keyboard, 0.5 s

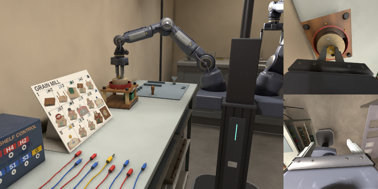R 889 75 1649, 0 100 0, 94 0 -35, 110. L -141 287 1491, 0 100 0, 84 0 -55, 25. Base. Camera 474, 0 27 96, 100 0 0

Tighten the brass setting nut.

L> q4 z15
